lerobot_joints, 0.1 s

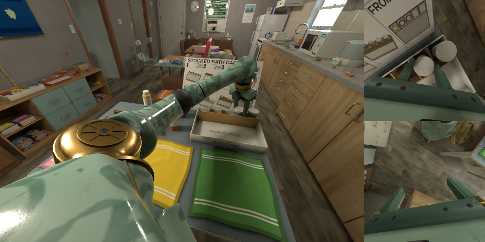R joints 141 62 -101 117 -109 129 -170, 400 -287 238, 0 0 -100, 0 100 0, 110. L joints 81 43 -44 64 98 -118 -130, 653 420 90, 26 0 -96, 2 -100 0, 49. Torso joints 256. Base. Head 62 38. Camera 141 76 433, 37 70 -61, 88 -47 0
{"right_j1.pos": 141.0, "right_j2.pos": 62.0, "right_j3.pos": -101.3, "right_j4.pos": 117.3, "right_j5.pos": -108.7, "right_j6.pos": 129.0, "right_j7.pos": -169.8, "right_grip.pos": 100, "left_j1.pos": 81.2, "left_j2.pos": 43.2, "left_j3.pos": -43.7, "left_j4.pos": 64.2, "left_j5.pos": 98.2, "left_j6.pos": -118.0, "left_j7.pos": -130.0, "left_grip.pos": 45, "t1.pos": 256.0, "forward.pos": 0.0, "left.pos": 0.0, "turn_left.pos": 0.0, "pan.pos": 62.1, "tilt.pos": 37.9}

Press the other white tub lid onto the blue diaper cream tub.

{"right_j1.pos": 141.1, "right_j2.pos": 62.0, "right_j3.pos": -101.3, "right_j4.pos": 117.2, "right_j5.pos": -108.7, "right_j6.pos": 129.1, "right_j7.pos": -169.9, "right_grip.pos": 100, "left_j1.pos": 81.4, "left_j2.pos": 43.0, "left_j3.pos": -43.9, "left_j4.pos": 64.0, "left_j5.pos": 98.4, "left_j6.pos": -118.4, "left_j7.pos": -129.8, "left_grip.pos": 34, "t1.pos": 255.8, "forward.pos": 0.1, "left.pos": -0.1, "turn_left.pos": 0.0, "pan.pos": 62.0, "tilt.pos": 37.9}
